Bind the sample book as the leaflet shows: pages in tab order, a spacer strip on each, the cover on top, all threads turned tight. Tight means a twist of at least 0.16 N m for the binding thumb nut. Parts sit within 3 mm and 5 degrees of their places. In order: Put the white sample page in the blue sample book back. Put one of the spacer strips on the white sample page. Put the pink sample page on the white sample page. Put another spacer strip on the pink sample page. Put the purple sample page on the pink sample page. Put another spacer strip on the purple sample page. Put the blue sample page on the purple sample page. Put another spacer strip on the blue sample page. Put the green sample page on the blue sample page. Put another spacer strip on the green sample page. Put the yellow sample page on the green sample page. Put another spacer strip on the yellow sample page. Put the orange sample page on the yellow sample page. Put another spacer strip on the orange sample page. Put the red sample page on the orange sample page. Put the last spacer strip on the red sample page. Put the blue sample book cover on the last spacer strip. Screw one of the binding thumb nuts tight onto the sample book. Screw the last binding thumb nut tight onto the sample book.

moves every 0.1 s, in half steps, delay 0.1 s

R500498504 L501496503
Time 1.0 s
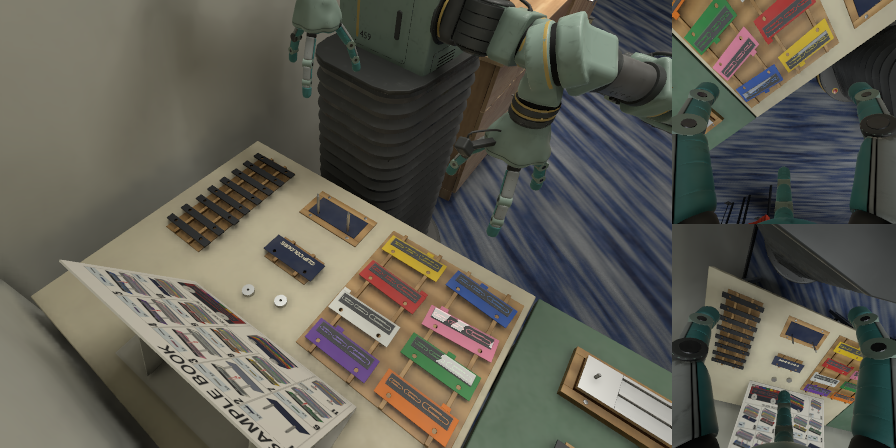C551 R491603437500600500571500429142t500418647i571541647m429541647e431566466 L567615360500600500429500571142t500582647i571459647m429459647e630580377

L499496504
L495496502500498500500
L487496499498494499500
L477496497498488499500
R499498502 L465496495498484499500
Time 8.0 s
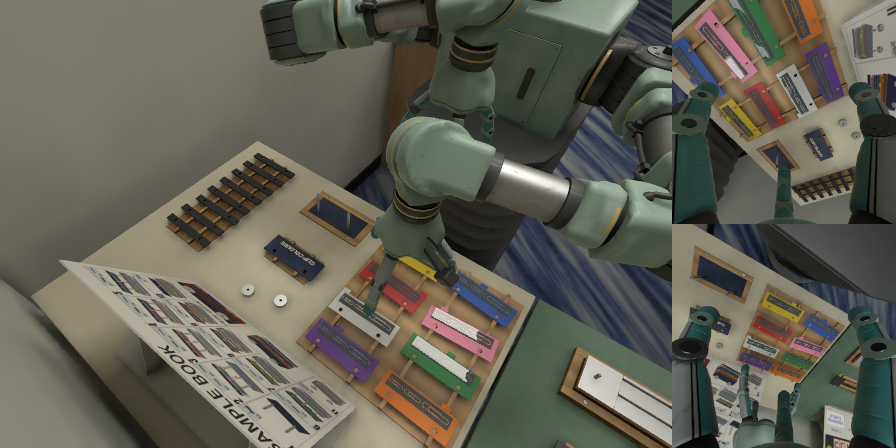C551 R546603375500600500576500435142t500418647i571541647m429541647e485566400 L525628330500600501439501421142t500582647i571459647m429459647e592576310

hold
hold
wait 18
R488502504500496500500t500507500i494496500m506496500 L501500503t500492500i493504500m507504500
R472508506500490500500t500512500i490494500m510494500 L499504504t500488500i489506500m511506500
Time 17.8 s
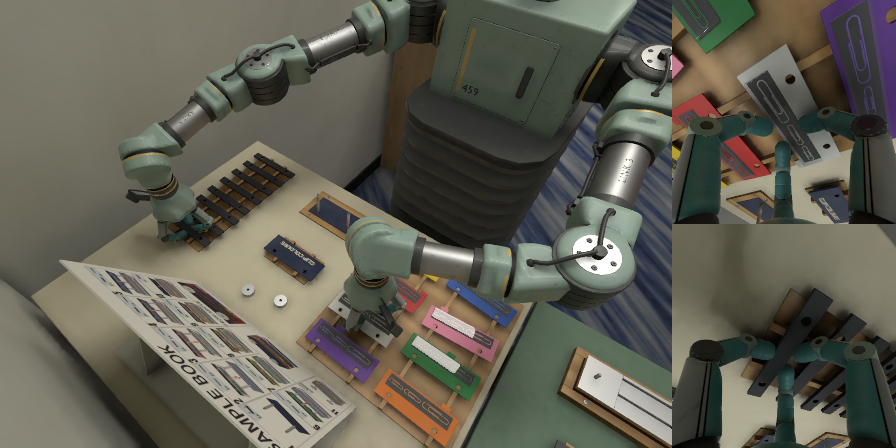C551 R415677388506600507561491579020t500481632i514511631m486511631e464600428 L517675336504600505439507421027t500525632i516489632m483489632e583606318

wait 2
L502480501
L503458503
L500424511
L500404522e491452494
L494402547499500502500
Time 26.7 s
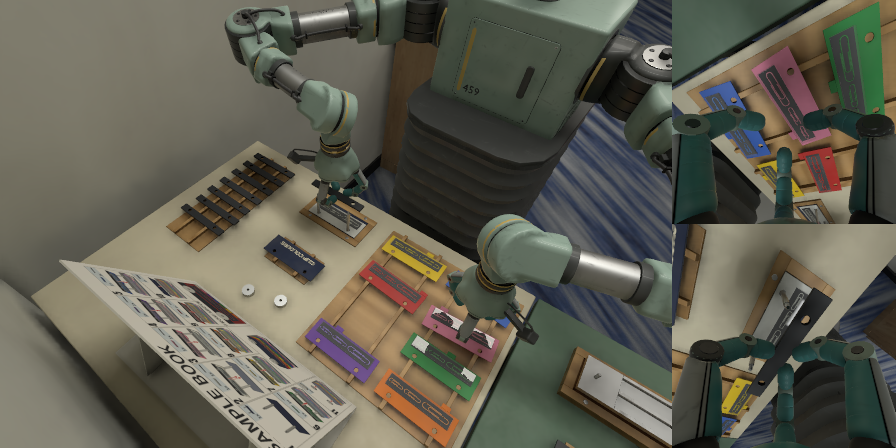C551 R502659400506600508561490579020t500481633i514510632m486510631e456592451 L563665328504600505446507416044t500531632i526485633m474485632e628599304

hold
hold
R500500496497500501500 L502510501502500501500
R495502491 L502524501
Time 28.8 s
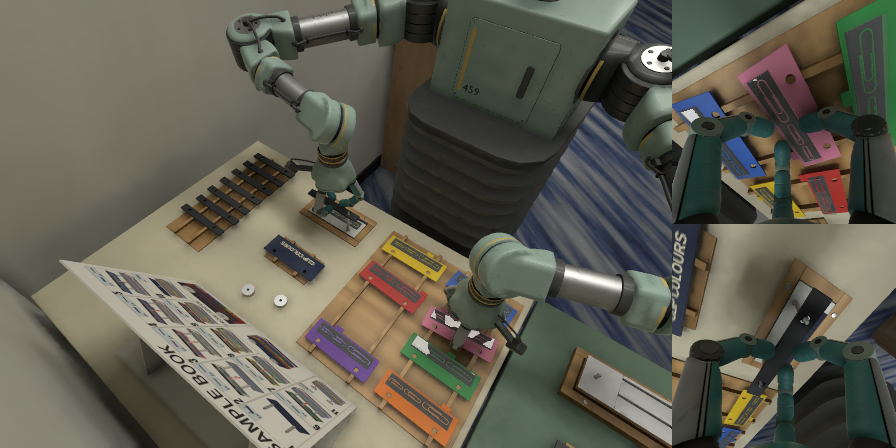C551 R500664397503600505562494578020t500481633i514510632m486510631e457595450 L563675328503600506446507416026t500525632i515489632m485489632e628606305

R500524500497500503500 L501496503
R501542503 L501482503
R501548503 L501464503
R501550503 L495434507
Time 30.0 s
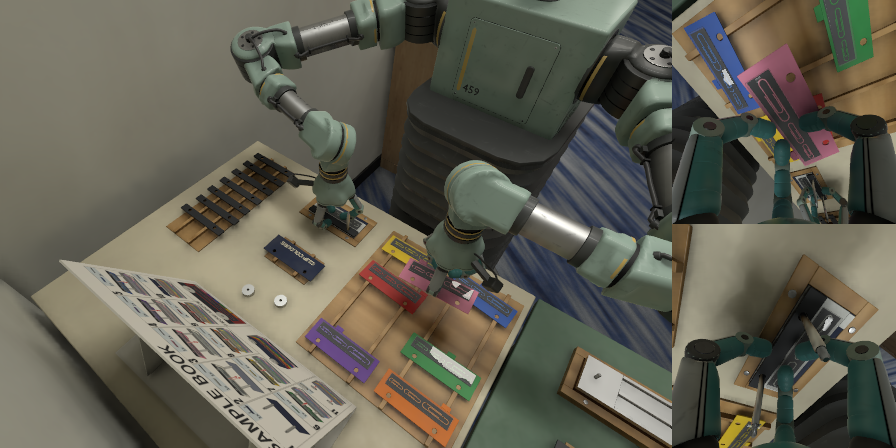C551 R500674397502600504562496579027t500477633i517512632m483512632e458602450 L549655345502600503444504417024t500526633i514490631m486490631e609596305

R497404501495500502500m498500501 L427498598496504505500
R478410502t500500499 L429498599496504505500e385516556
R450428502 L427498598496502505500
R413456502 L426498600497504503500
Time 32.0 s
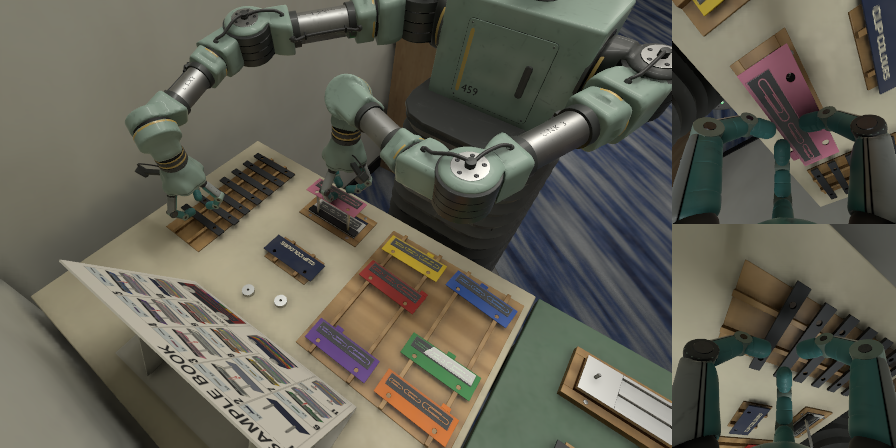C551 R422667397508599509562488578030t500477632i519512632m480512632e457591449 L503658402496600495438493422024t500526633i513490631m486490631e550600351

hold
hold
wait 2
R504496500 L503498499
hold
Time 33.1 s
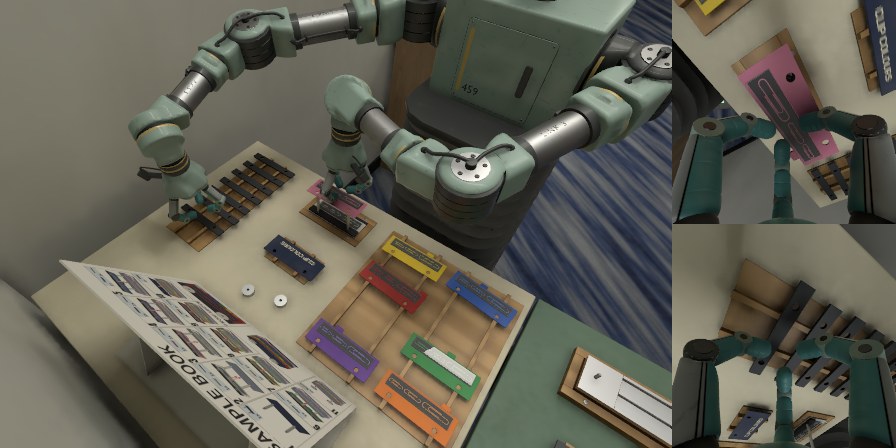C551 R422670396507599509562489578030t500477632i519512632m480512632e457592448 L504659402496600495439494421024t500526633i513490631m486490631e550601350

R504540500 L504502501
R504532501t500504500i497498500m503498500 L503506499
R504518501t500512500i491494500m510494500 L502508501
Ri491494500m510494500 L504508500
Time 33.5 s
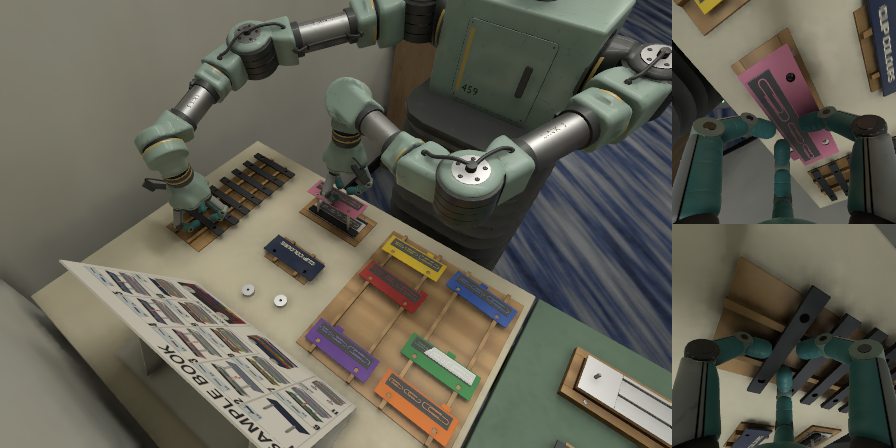C551 R422677396507599509562489578027t500478632i518511632m482511632e458597446 L504660402496600496439494421024t500526633i513490631m486490631e550602350

Rt500499499i501499499m499500500 L504506501
Rt500500497i499498497m500498498 L502508501
Rt500501496i498497495m501497496 L500508500
Rt500504498i496497498m503497499 L502508501
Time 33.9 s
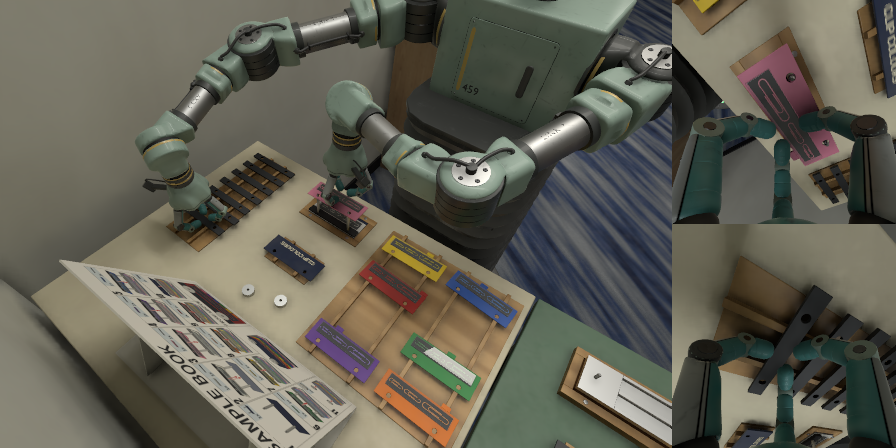C551 R422677396507599509562489578022t500480632i515510632m485510631e458597445 L504662402496600496439494421024t500526633i513490631m486490631e550603350

Ri497497499
Rm502497500
hold
hold
L503512499502500501500
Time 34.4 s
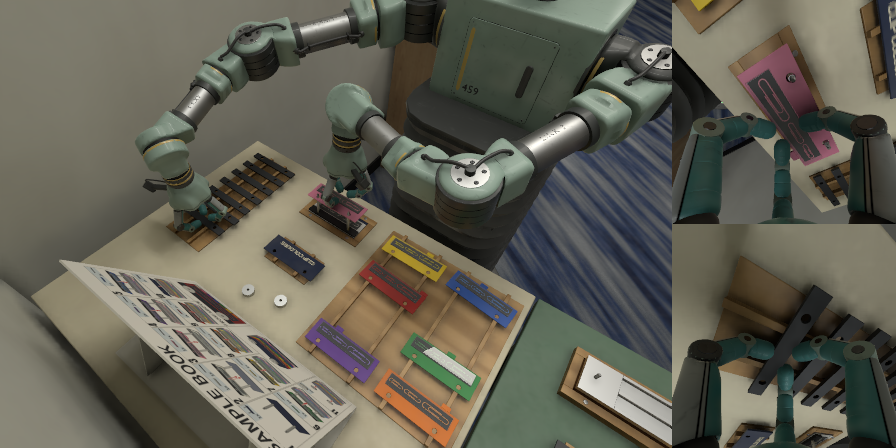C551 R422677396507599508562489578021t500480632i514510632m486510631e458597446 L504663402496600496439494421024t500526633i513490631m486490631e551604350

L503526499
L503544499501502503500
R503500503 L502548501
R503490503 L502548501
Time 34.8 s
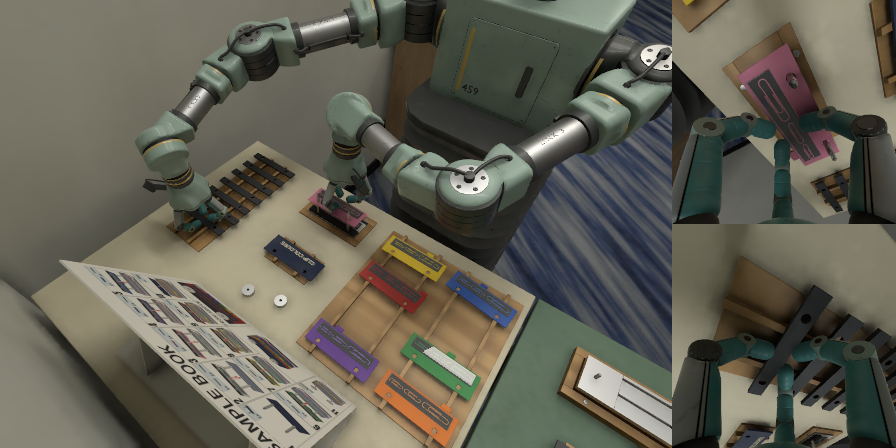C551 R422677396507599508562489578021t500480632i514510632m486510631e458597446 L504668402495600496438494421024t500526633i513490631m486490631e551606350

R504476501 L502542501
R506454502 L502526501t500497498i502501500m498501499
R508432501 Lt500501499i508498501m492498500
R519418501 Lt500504500i512496502m488496501
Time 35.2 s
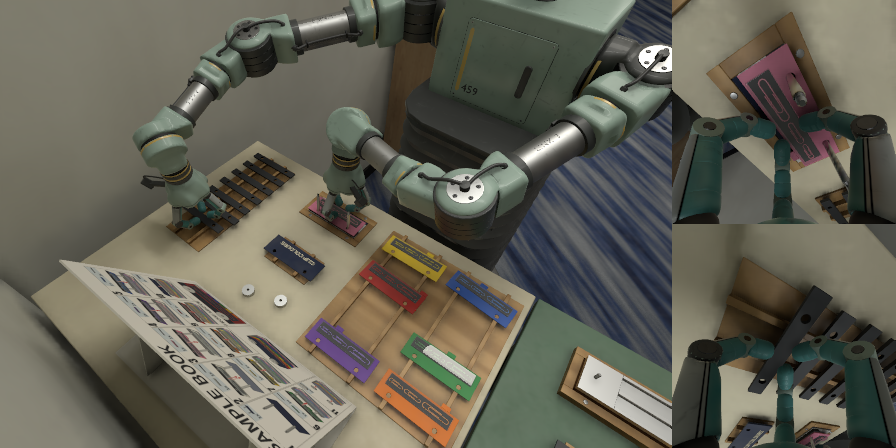C551 R422673396507599509562489578021t500480632i514510632m486510631e457595446 L504675402495600496438494422024t500526633i514489631m486489631e552612351

R532418502 L504494500t500505501i512495502m489495502
R551428501 L503476499501500498500t500503500i507497501
R566442502 L503454499503500497500m497498500
R584460501 L502428501504500495500m499500500
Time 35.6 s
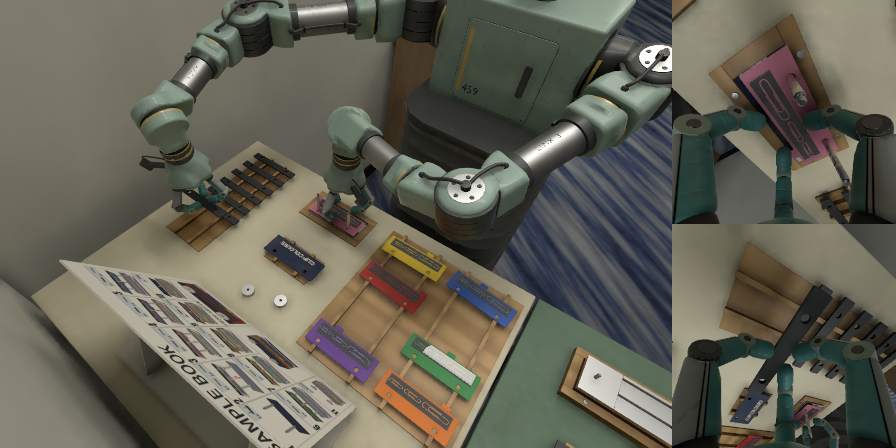C551 R427660396507599509562489578021t500480632i514510632m486510631e456587452 L504673402496600497438495422043t500530633i526485633m474485633e552611351

R594476501 L501414496505500493500
R601488501 L503418477505500493500
R601492501 L504434452505500493500
R601496499 L505458418
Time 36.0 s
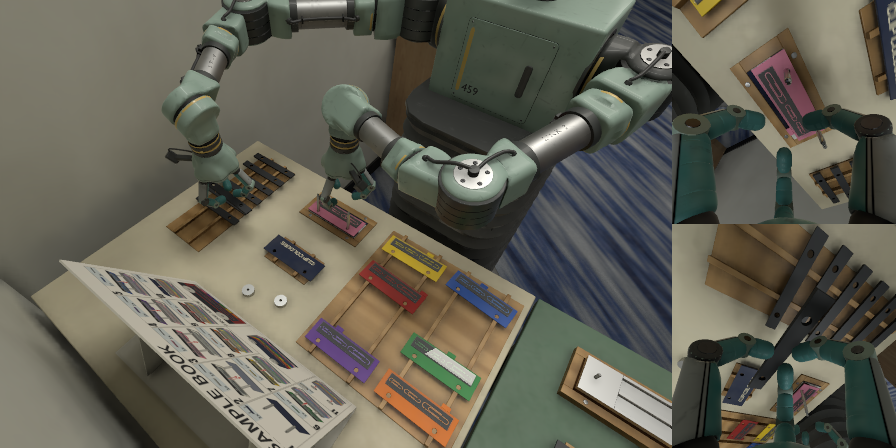C551 R443656397506599509562489578020t500480632i514510632m486510631e455584458 L504660400499600499438499422044t500530633i526485633m474485632e551603349

R603498500 L504476392503500497500
R603498500 L504490377503500497500
R603496502 L504496370
R601496501 L506498371503500499500e550494440
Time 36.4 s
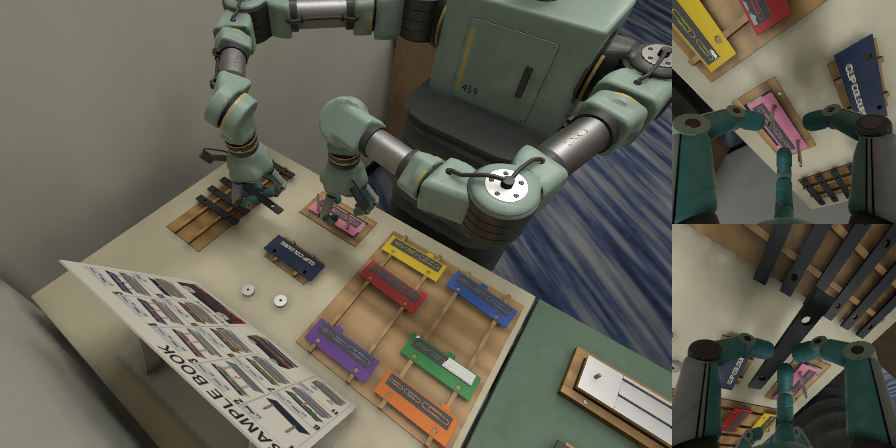C551 R462656397506599509562489578020t500480632i514510632m486510631e455585461 L504656379501600502438502422044t500530633i526485633m474485632e560597335

R601498501 L506500371501500498500e549496446
R603498502 L506500371503500499500
R603496500 L506500371
R601498501 L506500371503500499500
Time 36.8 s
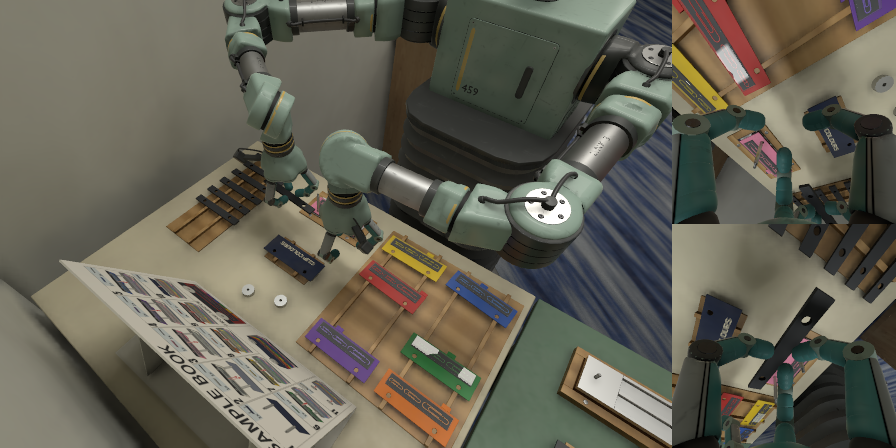C551 R478656397507599509562489578020t500480632i514510632m486510631e455587459 L505656359502600503438504422044t500530633i526485633m474485632e566597328

R599500501 L506500371
R592506502 L506502371501500498500
R580510499 L505506373501502498500
R558516501 L506516382
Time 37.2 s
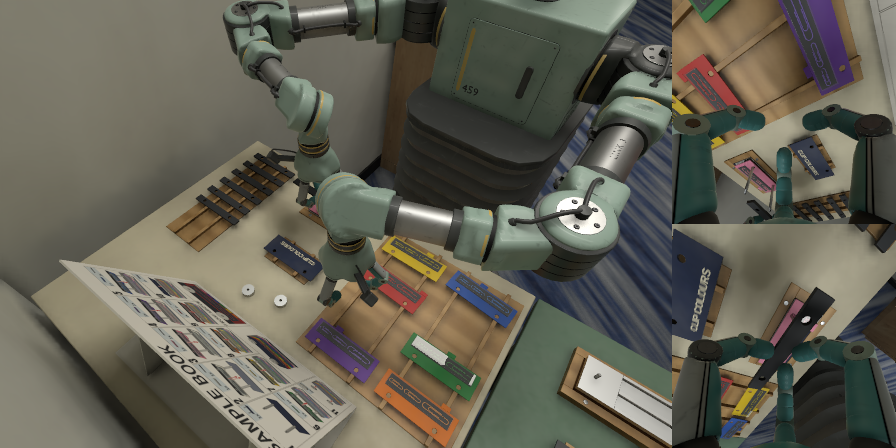C551 R496657397507599509562489578020t500480632i514510632m486510631e456590452 L506657334504600505438506422044t500530633i526485633m474485632e573594321

R536516501 L505528395501500498500
R519512501 L505538427
L504540458
L503528486
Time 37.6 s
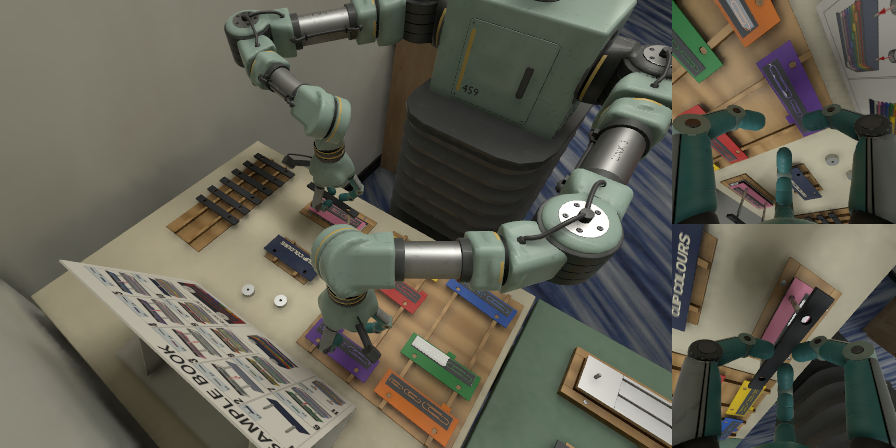C551 R500660397507599509562489578020t500480632i514510632m486510631e457592449 L506662320505600506438508422044t500530633i526485633m474485632e574595321

Rt500505498i497497498m503497498 L503512497
hold
hold
hold
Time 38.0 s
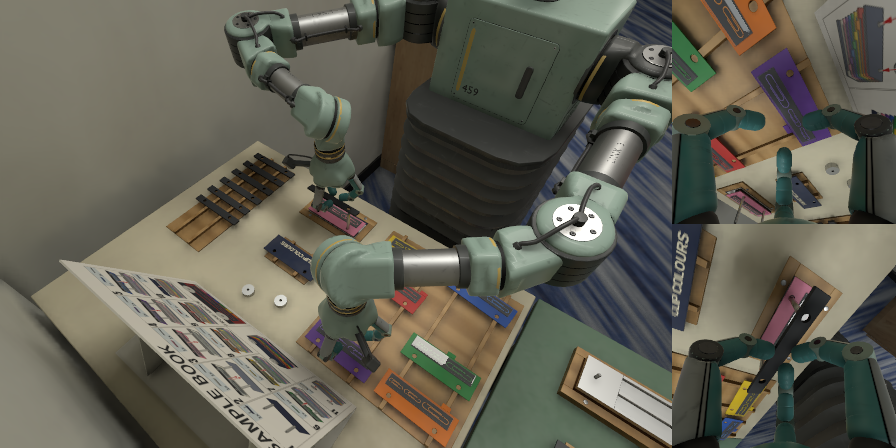C551 R500660397507599509562489578019t500481632i513510631m487510631e457593449 L506665319505600505438507422044t500530633i526485633m474485632e574597322

hold
R500498500
hold
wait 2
R503498499508498497500 L504510501
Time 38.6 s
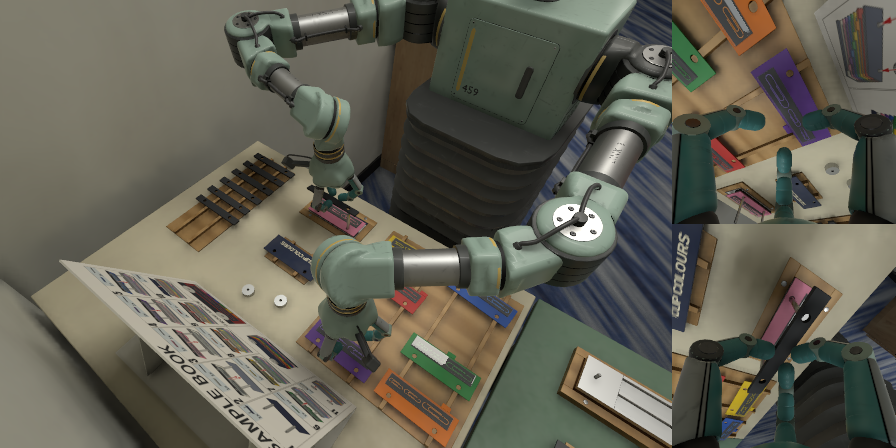C551 R500660397507599509562489578018t500481632i512510631m488510631e457593449 L506665319505600505438507422044t500530633i526485633m474485632e574597322

R503500497516498491500 L506524502
R504500495517498490500 L506540502502498501500
R503500497514500493500 L506544502
R504502500 L504540501
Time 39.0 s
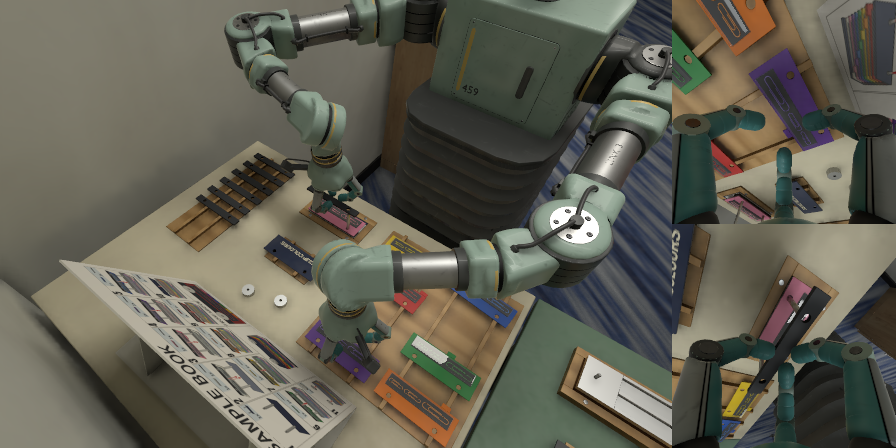C551 R500660397511598516560481577018t500481632i512510631m488510631e457593447 L506669319505600505438507422044t500530633i526485633m474485632e574599322

R504504501 L503530503t500495500i496502500m504502500
R504506501 L503518503t500487500i489506500m510506500
R502506501 Lm510506500
R503508499 Lt500499500i489506499m511506500
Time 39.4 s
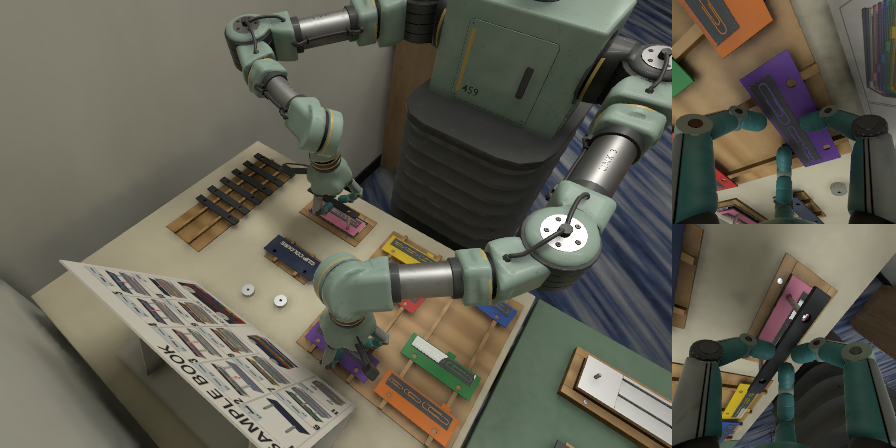C551 R500661397512597519560478577018t500481632i512510631m488510631e457593445 L506675319504600506438508422036t500525633i523487633m477487633e573603324

R503508499 Lt500504499i501501499m511508499
R503508499 Lt500500498i498504497m502503497
R502506501 Lt500496498i496504496m502503496
R502504501
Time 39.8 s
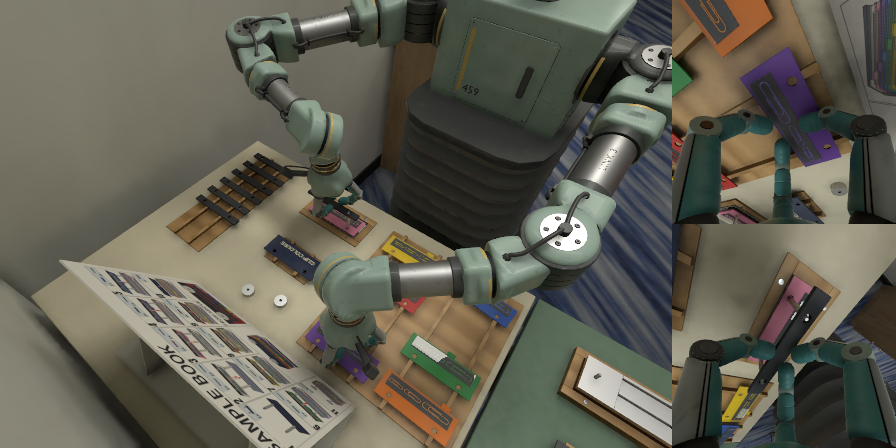C551 R500663397512597519560478577017t500481632i512510631m488510631e458594445 L506675319504600506438507422028t500526633i518489633m485489634e573603324

Lt500495498i495504497m503504497
Li496505497
hold
hold
R504510500
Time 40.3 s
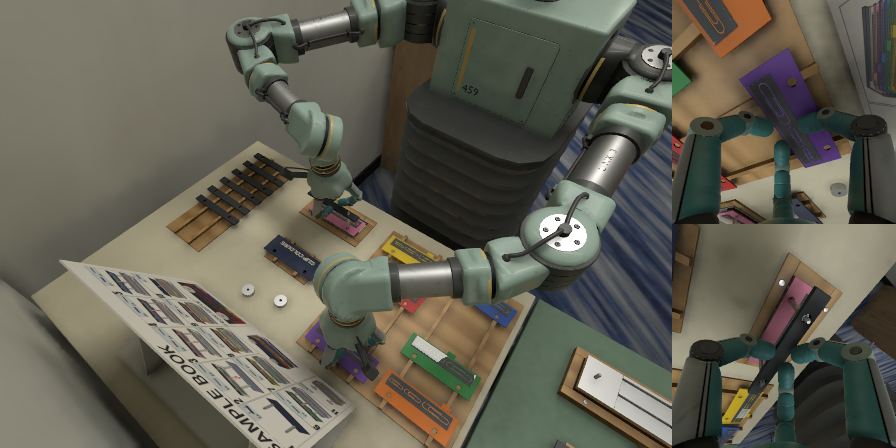C551 R500664397512597519560478577017t500481632i512510631m488510631e458595445 L506675319504600506438507422027t500525632i516488632m484488632e573603324

R504524500
R504540500
R502546501 L504496501
R502546501 L504486501
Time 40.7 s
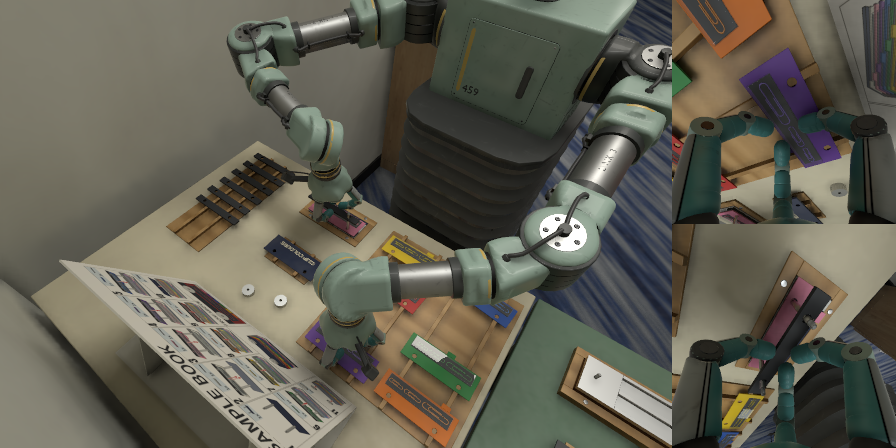C551 R500667397512597519560478577017t500481632i512510631m488510631e458597445 L506675319504600506438507422027t500525632i516489632m484488632e573603324

R502540501500500500500m501497499 L504472501
R502524501t500502499i501498499m499498499 L504450501
Rt500498500i505500501m495500501 L503432508
Rt500496501i508501502m492501502 L505420519499500502500t500494498i498505498m501504499
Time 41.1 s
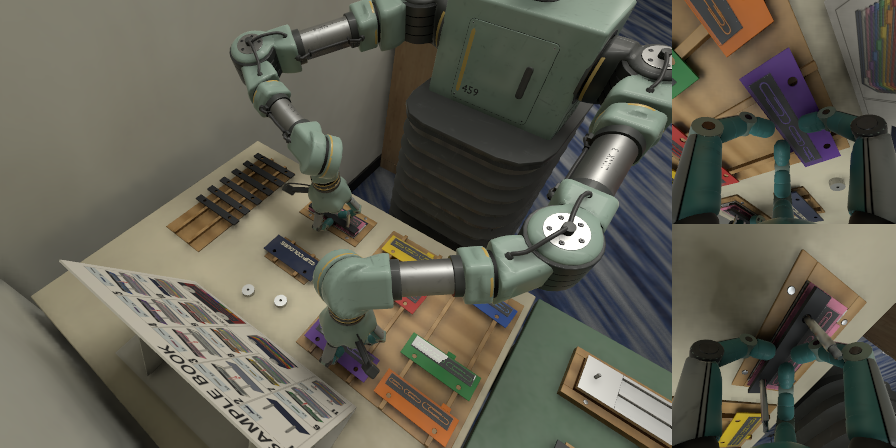C551 R500675397513597519560477577017t500481632i512510631m488510631e459601445 L506672319504600506438507422025t500525633i515489632m485489632e574601323

R504496501t500495501i508501501 L503420536e501462492
R504478501494500504500i507502501m493502501 L504432555497500501500e500470496
R504454501488500508500t500497501i505502501m494502501 L501448574497500501500e495482502
R503426503480500513500t500500501i501501501m497501501 L501466589497500503500e489494506
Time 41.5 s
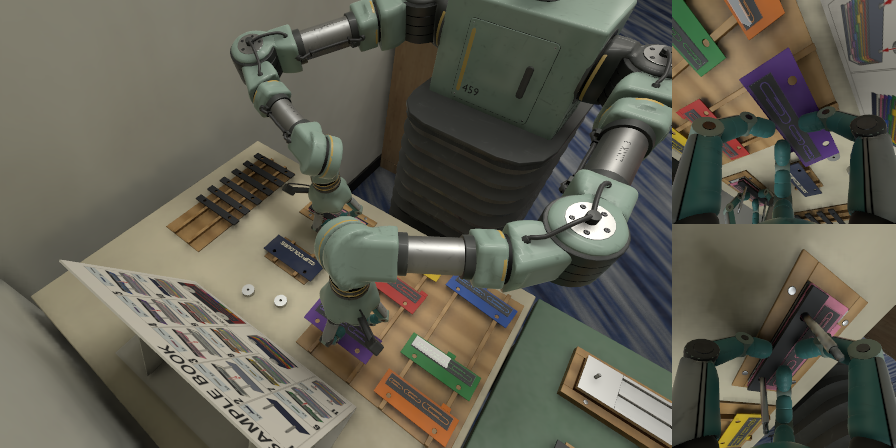C551 R500674397512598518560478577029t500477632i520511632m481511632e459601445 L506659324503600505438506422025t500525634i515490632m485489632e575594320

R500410504476500516500i499500500m501500500 L501480600497500503500i497504498m502503498
R483416506479500515500t500501500 L502492604497500503500
R456432508485500511500 L502496604497500503500
R420456511 L501498601497500503500
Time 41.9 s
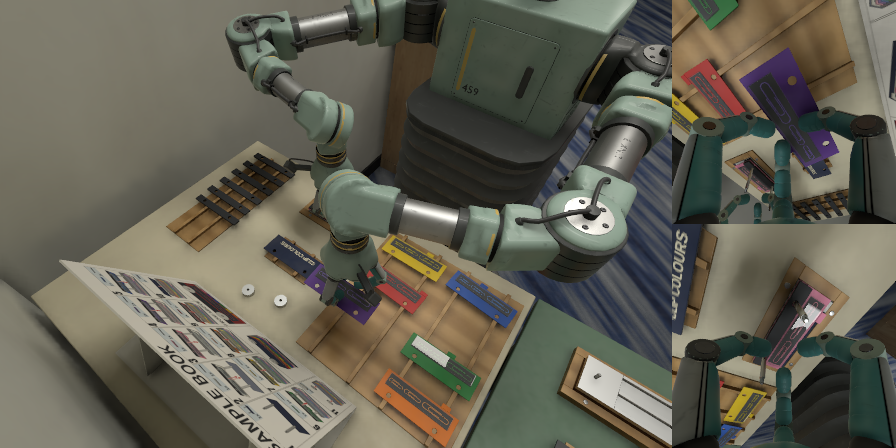C551 R499661397504600505561494579031t500477633i521512633m479512633e457593450 L506655340502600503438503421025t500525634i514489632m485489632e573593322

R393476514497500501500 L500498603
R377490516501500498500 L502498604497500503500
R372496518503500497500 L502498604
R372498518505500498500 L502498602497500503500
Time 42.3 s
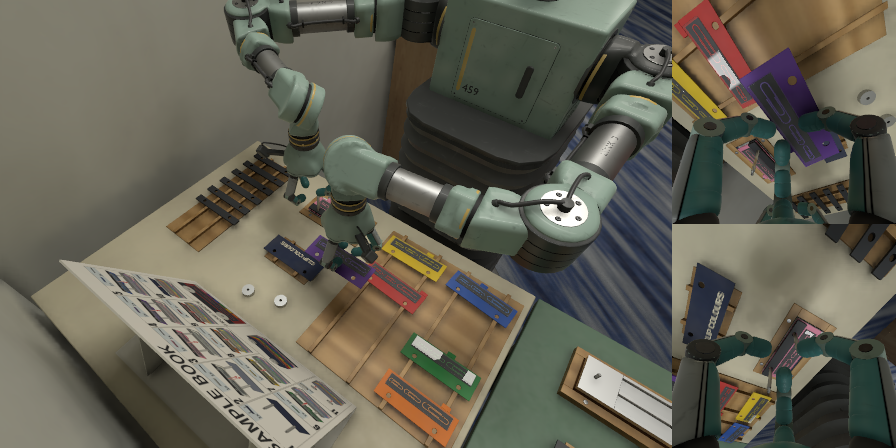C551 R483656399502600502562497579031t500477633i520512633m480512633e455588462 L505655358500600501438501421024t500525634i513490631m486489632e568595326

R370498517505500498500 L502498602497500503500
R372500518505500498500 L502496602497500503500
R370500517505500498500 L502496602497500503500
R371502516505500498500 L502498604497500503500
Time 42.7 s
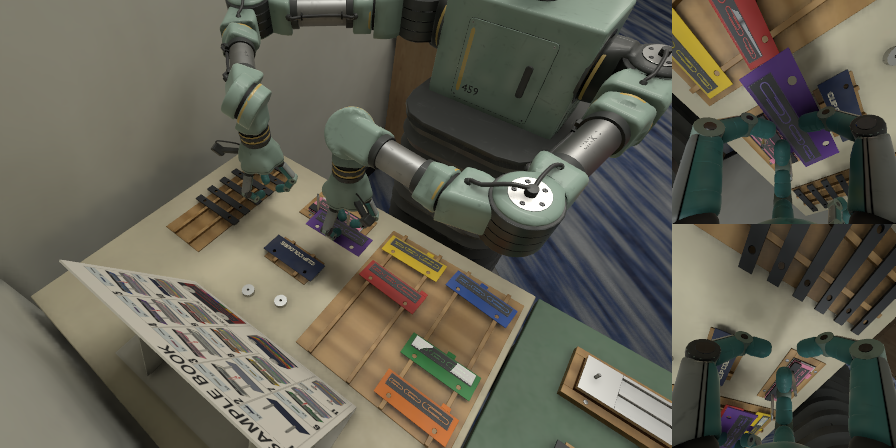C551 R460656402505600505561493579031t500477633i520512633m480512633e455586468 L505655376499600498438498421024t500525634i513490631m486489632e561596333

R375508517 L502500602497500503500e456514562
R388526516503500499500 L502504593497500503500e460518562
R407542512503500499500 L502508581497500503500
R438550510 L503514557
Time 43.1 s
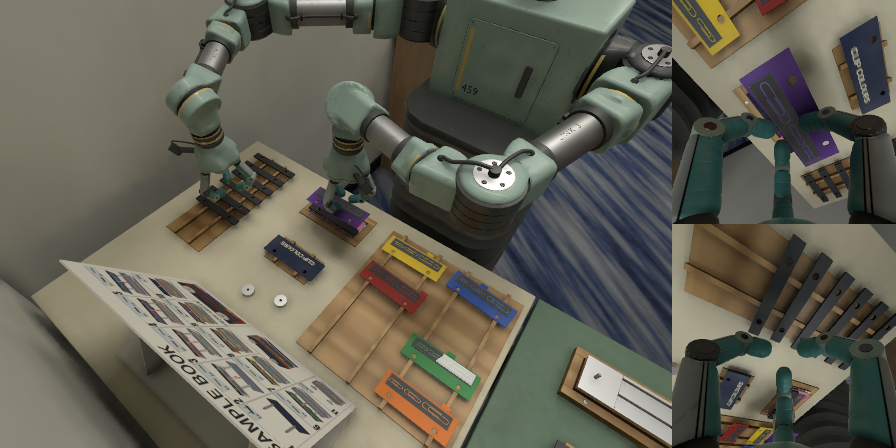C551 R437658404507599508561490578031t500477633i520512633m480512633e455586466 L505655393497600496439495421024t500525634i513490631m486489632e553598344

R468546505 L503518536
R490530503 L502514516
hold
hold
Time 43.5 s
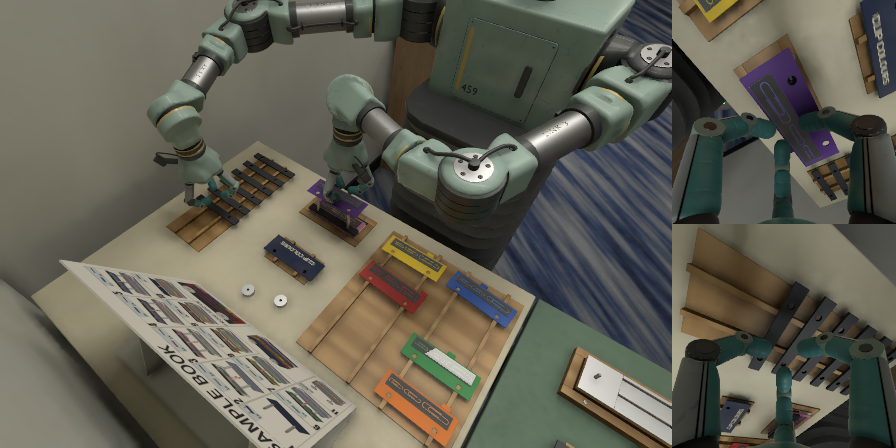C551 R429667405508599509561488578031t500477633i520512633m480512633e455590462 L504658401496600495439494421024t500525634i513490631m486489631e550600349

hold
R502496501
R502498501
R501510498 L504498500501500503500
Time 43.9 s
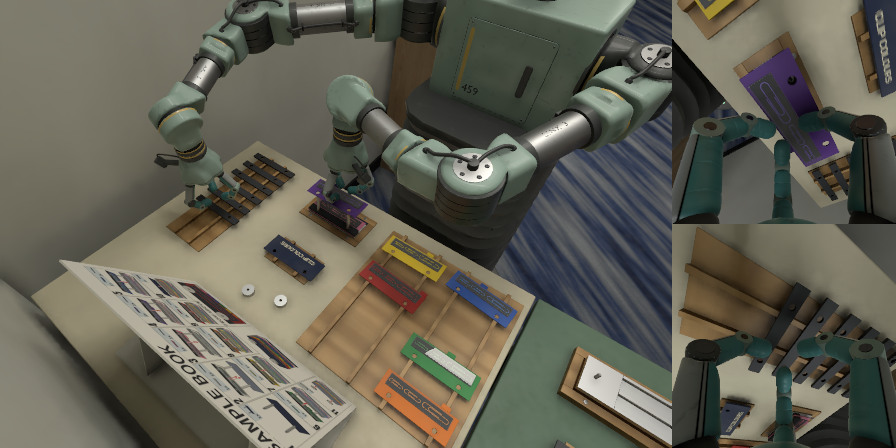C551 R429667405507599509561489578031t500477633i520512633m480512633e455590462 L504659401496600495438494421024t500525634i513490631m486489631e550600349

R501524496502498501500
R501536496 L504500500503500503500
R501542498 L502500501
R500540500 L502502501
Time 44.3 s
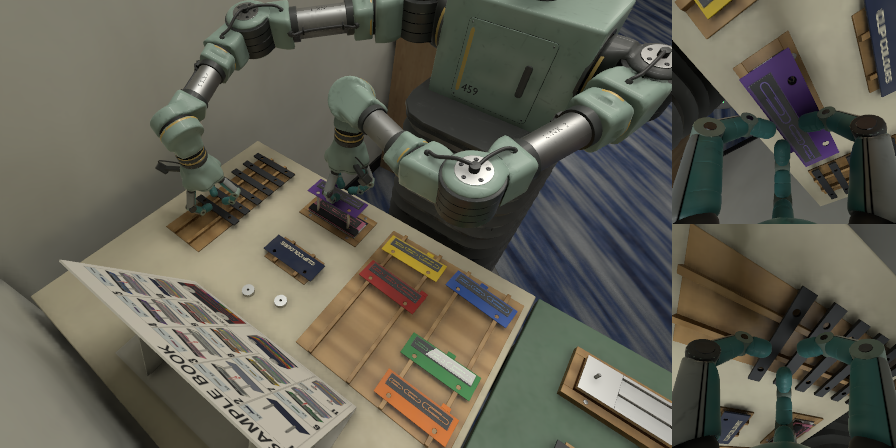C551 R428672405507599510561488579031t500477633i520512633m480512633e455592460 L505659401495600496439494421024t500525634i513490631m486489631e551601349

R502532501t500504500i496498500m504498500 L502504501
R504518501t500512500i489494500m510494500 L502506501
Rm510494500 L502508501
Rt500499499i501499500m500499500 L502508501
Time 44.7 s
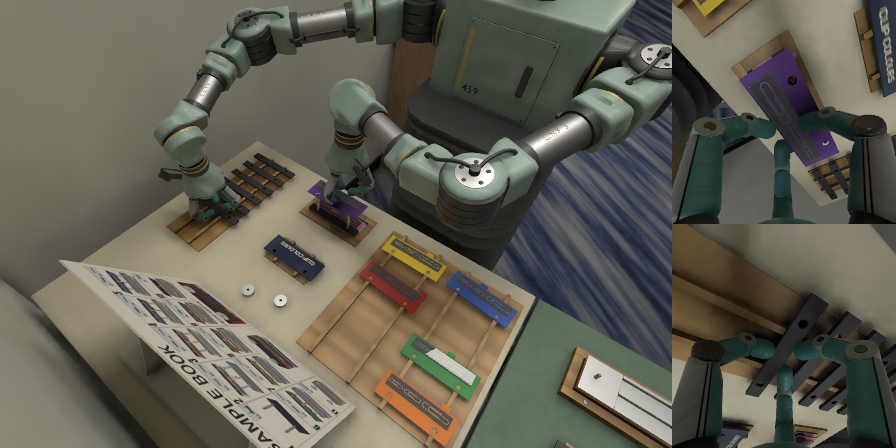C551 R428677405507599509561489579022t500481634i515511633m484510633e456595458 L505660402495600496439494421024t500525634i513490631m486489631e551602349

Rt500500496i500497496m500498496 L503508499
Rt500501496i500496495m500497496 L503508499
Rt500505498i497496498m503496498 L503506499
hold
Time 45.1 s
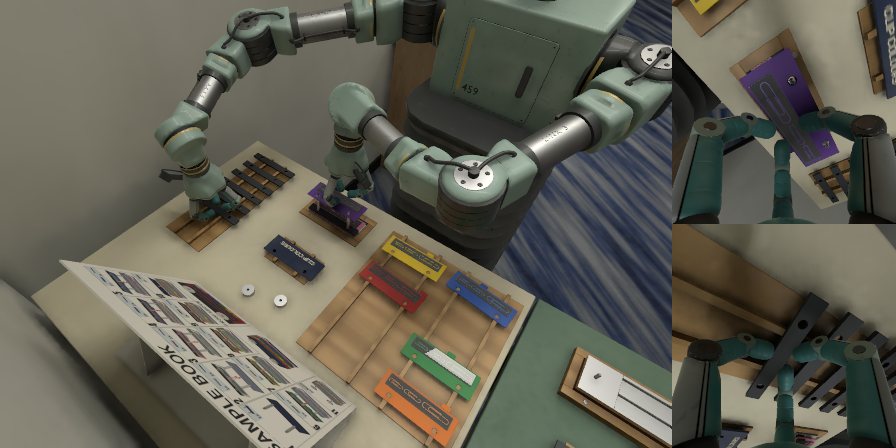C551 R428677405507599509561488579021t500480632i514510631m485510631e456596458 L504662401495600496439494421024t500525634i513490631m486489631e551603349

Rm502496500 L502500501499500502500
hold
hold
hold
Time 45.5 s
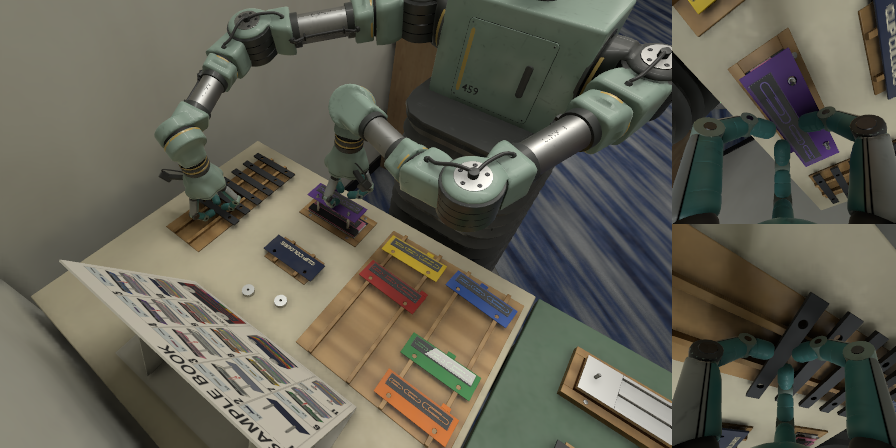C551 R428677405507599509561489579020t500480632i514510632m486510631e456596458 L504662401494600496439493421024t500525634i513490631m486489631e551604349

L504510500
L504522500
L504536500
R504498501 L503542499
R504488501 L503542499
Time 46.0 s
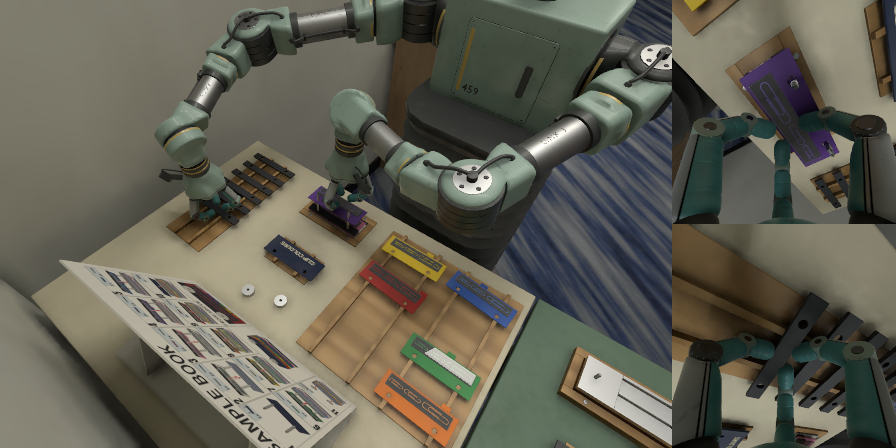C551 R428677405507599509561489579020t500480632i514510632m486510631e456596458 L505666401494600496439493421024t500525634i513490631m486489631e552606349

R504470501 L503536499
R506444500 L504522501t500497497i502502499m498501499
R513422501m503497498 L504508501t500501499i508498501m493498501
R529412498 Lt500504500i512496501m489496501
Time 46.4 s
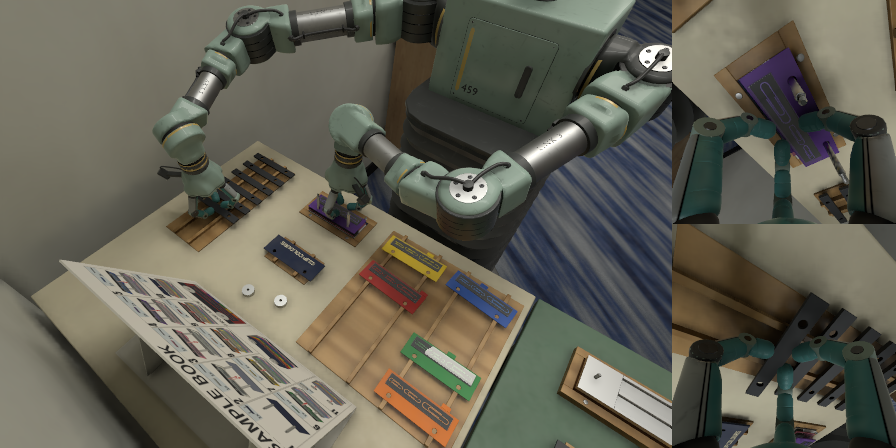C551 R428674405507599510561488579020t500480633i514510632m486510632e456594459 L505673401494600496439493421024t500526634i513490631m486489631e553610350

R545416496 L502492501t500505501i512495502m489496502
R567432494 L502474501501500498500t500504500m493497501
R585450491 L503452499503500497500i503498500
R599470490 L505428498505500493500t500500499i501500500m499499500
